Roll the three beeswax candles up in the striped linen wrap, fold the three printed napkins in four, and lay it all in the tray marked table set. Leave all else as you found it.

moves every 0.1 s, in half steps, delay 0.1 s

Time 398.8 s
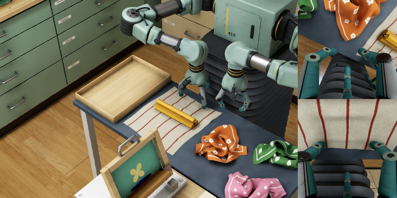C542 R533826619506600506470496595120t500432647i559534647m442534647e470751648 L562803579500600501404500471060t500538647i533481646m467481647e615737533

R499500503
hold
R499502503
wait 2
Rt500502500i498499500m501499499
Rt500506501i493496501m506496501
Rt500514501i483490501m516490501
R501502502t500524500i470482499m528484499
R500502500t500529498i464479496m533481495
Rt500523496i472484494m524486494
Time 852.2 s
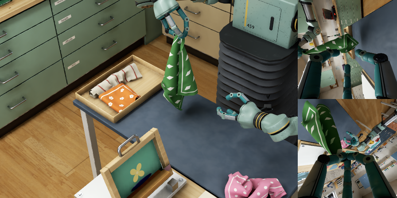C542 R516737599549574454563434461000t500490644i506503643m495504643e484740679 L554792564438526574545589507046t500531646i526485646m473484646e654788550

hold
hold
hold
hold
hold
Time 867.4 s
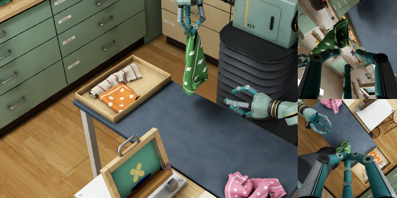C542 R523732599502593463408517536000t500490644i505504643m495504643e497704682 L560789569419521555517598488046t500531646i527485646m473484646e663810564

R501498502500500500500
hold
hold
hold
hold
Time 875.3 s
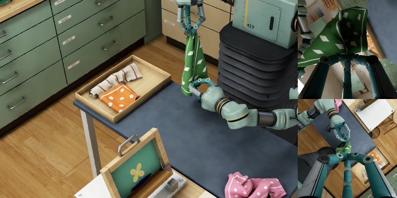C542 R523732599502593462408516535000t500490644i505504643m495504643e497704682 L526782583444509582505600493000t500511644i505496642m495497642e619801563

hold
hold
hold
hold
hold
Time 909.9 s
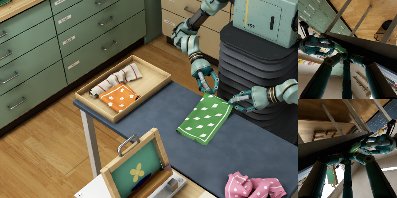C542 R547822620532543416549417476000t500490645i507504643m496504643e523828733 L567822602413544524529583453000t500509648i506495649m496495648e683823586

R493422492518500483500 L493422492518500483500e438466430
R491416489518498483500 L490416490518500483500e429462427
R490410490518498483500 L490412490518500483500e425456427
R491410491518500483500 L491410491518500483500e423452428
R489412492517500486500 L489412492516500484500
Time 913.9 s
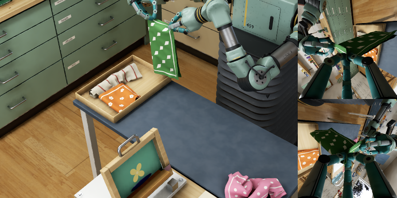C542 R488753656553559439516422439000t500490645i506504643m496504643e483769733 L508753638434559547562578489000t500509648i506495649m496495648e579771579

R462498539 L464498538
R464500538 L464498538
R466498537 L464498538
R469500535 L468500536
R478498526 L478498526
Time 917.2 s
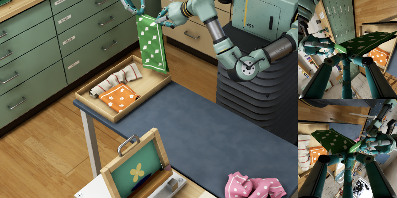C542 R477753667553559439516422439000t500490645i506504643m496504643e485763741 L497753649434559547562578489000t500509648i506495649m496495648e572769589

R510496501 L510510501
R510498501 L510510501
R512498500 L508510502
L507506501
hold
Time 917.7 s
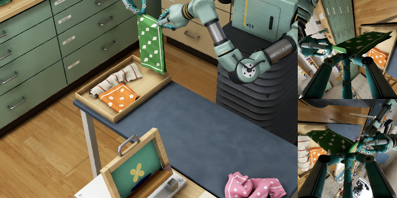C542 R478753667553559439516422439000t500490645i506504643m496504643e485763742 L498756649435559548562578489000t500509648i506495649m496495648e572772589

hold
hold
hold
R503504501 L503506501
R503512501 L501514502
R502518503498500501500 L501520502
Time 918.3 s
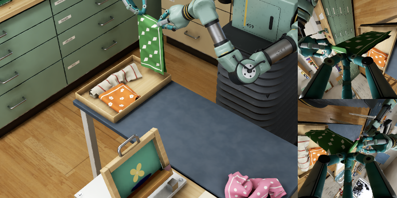C542 R478754667553559439516422439000t500490645i506504643m496504643e485763742 L498757649435559548562578489000t500509648i506495649m496495648e573772589

R502522503 L501522502
R501522502 L503522501
R503522501 L504524503
R503522501 L503524501
R503522501 L503524501
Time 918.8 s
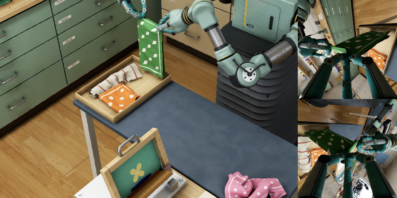C542 R478759668553558438516422440000t500490645i506504643m496504643e486765744 L498762649435559548562578489000t500509648i506495649m496495648e574776589

R501522497 L499522498
R496520493 L496522493
R489520485 L489520485
R484522479 L484520479
R481522474 L482522476
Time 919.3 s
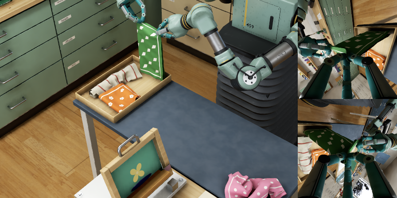C542 R476763666553558438517422440000t500490645i506504643m496504643e487767745 L496767648435559548562578489000t500509648i506495649m496495648e575780589

R477522472 L478520473
R476520470 L477520472
R474520471 L477520472
R474520466 L473520469
R471520466 L472520467
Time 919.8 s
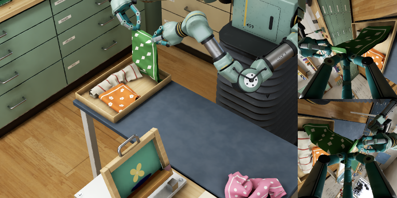C542 R471768660553558439516422440000t500490645i506504643m496504643e485769739 L491772643435559548562578489000t500509648i506495649m496495648e576783589

R471522464 L471520466
R469522465 L472520467
R471520466 L472522467
R472520467 L473520469
R475520468 L473520469
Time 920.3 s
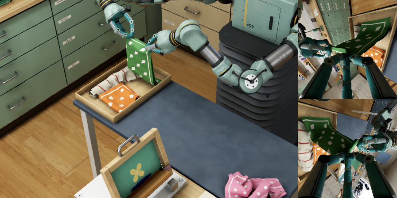C542 R464773653553558439516422440000t500490645i506504643m496504643e482769731 L485777636435559548562578489000t500509648i506495649m496495648e576784589

R475522468 L474520471
R476522470 L476522470
R477524472 L477522472
R478524473 L478524473
R479526475 L480526477
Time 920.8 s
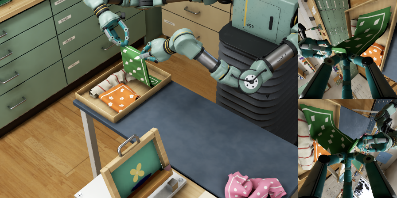C542 R459778647553558439516422440000t500490645i506504643m496504643e481769723 L479782630435559548562578489000t500509648i506495649m496495648e576784589

R482528476 L483528478
R484530479 L483530478
R487530480 L486530478
R487530482 L485530481
R488530484 L487532482
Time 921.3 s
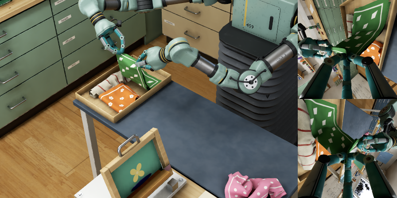C542 R454785642553558439516422440000t500490645i506504643m496504643e480769717 L475788625435559548562578489000t500509648i506495649m496495648e576785590

R489530485 L488532484e499500503
R490532487 L489532485e497498502
R492532486 L489532485
R493532488 L492532486
R497530490 L493530488
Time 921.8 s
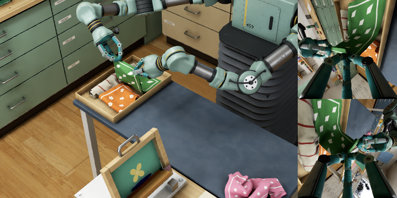C542 R451792639553558438516422440000t500490645i506504643m496504643e480770712 L472795622435559548562578489000t500509648i506495649m496495648e576786591

R499520494 L496522493
hold
hold
hold
hold
hold
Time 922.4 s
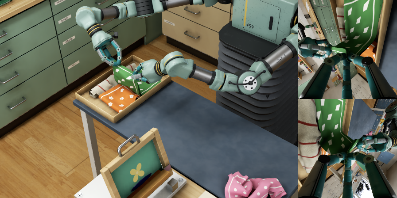C542 R450795638553559438516422440000t500490645i506504643m496504643e480771710 L471799620435559548562578489000t500509648i506495649m496495648e576787591

hold
L504496500
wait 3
R513496507500498504500 L510498506496502500500
R519498514500494509500 L515500515490504499500
R526500522501492513500 L521502521486506499500
R529504527502492515500e507520533 L523502521486508499500
R531506526502492515500 L523504521486508499500
R531506526502492515500 L524506523486508499500
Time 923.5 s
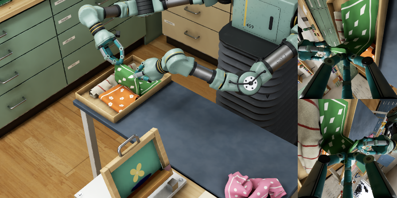C542 R453796641551562440523423440000t500490645i506504643m496504643e481773715 L473800623436562546562576482000t500509648i506495649m496495648e577787591

R531508526502492515500 L524508523486508499500
R532512528502492515500 L525510525485508497500
R533514530502492515500 L528512526485508497500
R534518532500492516500 L529512527485508497500
R534520532500492516500 L528514526484508500500
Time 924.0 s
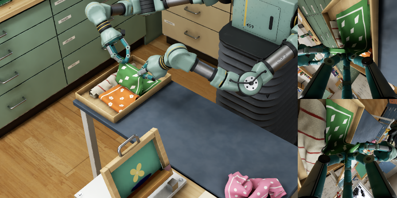C542 R458799646547568444534427441000t500490645i506504643m496504643e483777724 L477802628440568542562573471000t500509648i506495649m496495648e577788590

R534520532500492516500 L528516526486510499500
R531520531502492515500 L528518526483510498500
R531520531502490515500 L526518527483510498500
R532520528501490518500 L526518527483510498500
R530520529501490518500 L525518525483510498500
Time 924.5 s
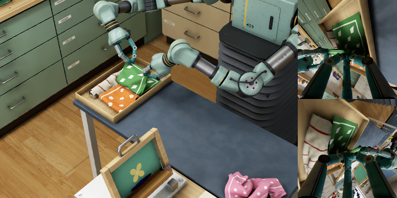C542 R464804653543573447545431443000t500490645i506504643m496505643e486779734 L482806633443573538560569459000t500509648i506495649m496495648e578788589

R529520527501490518500 L525518525480510497500
R528520526501490518500 L524518523480510497500
R527520524501492518500 L523516524483508498500
R524520523502492515500 L522518522486508499500
R521518521501494513500 L521516521487506498500
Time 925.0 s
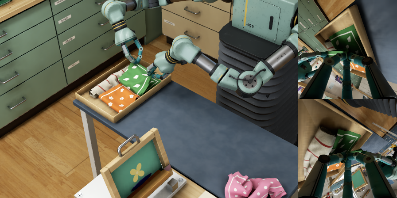C542 R469808658537578449557438446000t500490645i506504643m496505643e489779742 L486810638446578532558562447000t500509648i506495649m496495648e578787589

R520516519501494513500 L520516519487506498500
R519516517500494512500 L519514517487506498500
R518514515501494511500 L518514515488506500500
R513510511500494509500 L513508511
hold
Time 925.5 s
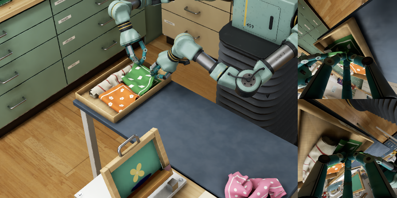C542 R473813662532581451565444449000t500490645i506504643m496505643e491779748 L490814642448581528556556439000t500509648i506495649m496495648e577787590

hold
hold
hold
R504496503 L504498500499500498500
hold
hold
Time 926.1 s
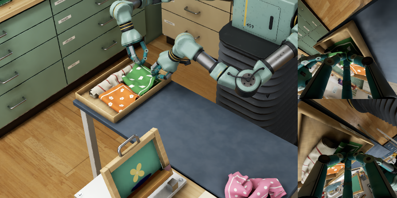C542 R473814662531582452567445450000t500490645i506504643m496505643e492778750 L490815642449582527556555438000t500509648i506495649m496495648e577787590

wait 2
Rt500512494i487492492m512491492 Lt500480488i477515482m521515483
R501496502t500506497i494496496m505495497 Lt500489493i486510489m512509490
Rt500496500i504502501m494501501 Lt500502497i502501496m497500496
Rt500491501i510505503m488505503 Lt500510499i510496498m488496499
Rt500490501i511506503m487505503 L504494500t500511499i512495499m486495499
R503494501500502500500t500493502
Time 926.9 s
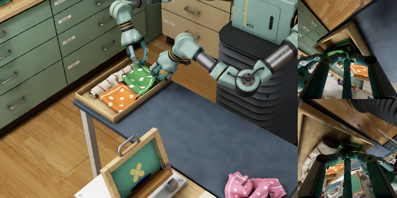C542 R473813663531582452567445450013t500484646i512507645m489507645e492778750 L490815642449582526556555438010t500515646i510494646m490494646e577787590

R501494502t500498501i504502501m496502501 L504494500t500503500i505498501m495497501
R502494503i501500500 L503494498i501500500
R502494503 L505494497
R502492503t500499500i501500500m499501500 L505494497t500501500i501499500
R498492508 L509492495
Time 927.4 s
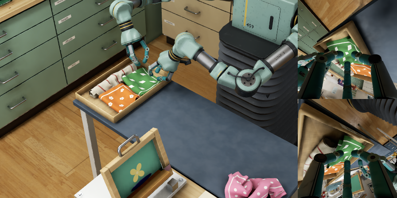C542 R473813663531582451566445449024t500480647i517510646m483510646e492778750 L491815642449582526556555438024t500520646i517490646m482490647e577787590

R493490513i501501500 L514490492m499500500
R488488520 L522488486
R485484527 L527486483
R485480531 L532482480
R487478530t500498500i502501500m498501500 L533478477t500502500i501499500m498499500
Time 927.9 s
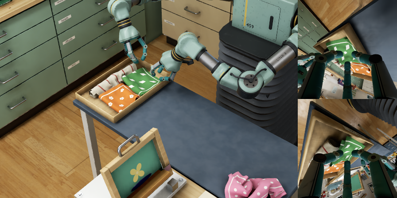C542 R470811666531582451566445449026t500479647i518511646m482511646e492776751 L494813640449582526556555438026t500521646i518489647m482490647e579787587

R491472525 L533474477
R497464520 L532470475m499499500
R501454518 L530464476i501500500
R504444516 L530456476
R508434514 L533450477
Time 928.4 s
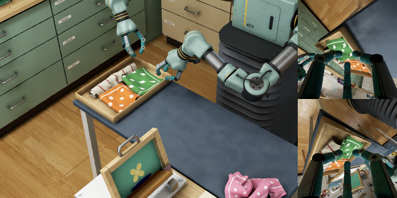C542 R468805671531582451566445449030t500477647i520512647m480512646e493771754 L500808635449582526556555438030t500523646i520489647m480489647e582785581

R511430515 L531446478
R509446511 L523460485
L513474490
L507490496
hold
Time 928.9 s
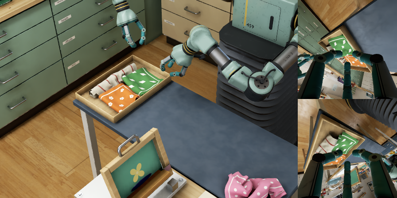C542 R469795673530582451567445449030t500477647i520512647m480512646e492766756 L504800632449582526556555438030t500523646i520489647m480489647e584780576

hold
hold
hold
R510492497499500498500t500497500i502501500m498501500 L524490482501494502500t500504500i504498500m496498500
R514488492496500497500 L543482462504488503500t500510500i509495500m491495500
R517486490493500495500 L558478444506484503500
